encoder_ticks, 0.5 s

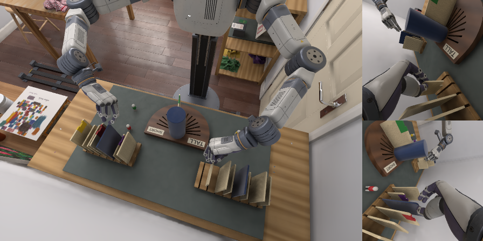R joints 82 51 -80 80 113 -45 -86, 695 -227 1087, 62 6 -78, -1 100 6, 16, tips 15 32 125, 23 62 126, 7 62 125, -10 40 67, -21 39 60. L joints 76 39 -78 65 112 -51 -89, 718 195 1009, 50 -5 -87, 3 100 -4, 0, tips 15 -38 124, 24 -53 126, 7 -53 125, -9 -40 59, -21 -40 53. Torso joints 756. Base. Camera 910 128 1678, -43 -13 -89, -27 96 -1
2981,2632,1137,2963,3331,1538,1074,16,15,32,125,23,62,126,7,62,125,-10,40,67,-21,39,60,2912,2494,1166,2789,3319,1469,1035,0,15,-38,124,24,-53,126,7,-53,125,-9,-40,59,-21,-40,53,756,0,0,2048

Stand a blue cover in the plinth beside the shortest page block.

2982,2632,1137,2962,3332,1537,1074,16,15,32,125,23,62,126,6,63,125,-10,40,67,-21,39,60,3038,2478,1031,3026,3010,1588,1608,0,17,-55,118,22,-44,122,6,-45,121,-10,-41,57,-21,-40,52,755,0,0,2048
